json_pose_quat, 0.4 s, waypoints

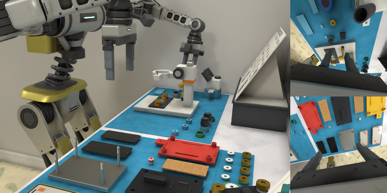R 380 -300 1037, 0 0 -100, 0 -100 0, 110. L 401 409 905, -11 -23 -97, 91 -42 -1, 39. Base. Camera 723 -1021 1211, -34 89 -30, 93 36 1
{"right": {"position": [0.380, -0.300, 1.037], "rotation": [0.000, -1.000, 0.000, 0.000], "gripper": 0.110}, "left": {"position": [0.401, 0.409, 0.905], "rotation": [0.068, 0.835, 0.535, -0.112], "gripper": 0.039}, "base": [0.000, 0.000, 0.000]}

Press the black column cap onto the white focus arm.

{"left": {"position": [0.414, 0.412, 0.794], "rotation": [0.116, 0.712, 0.680, -0.129]}}
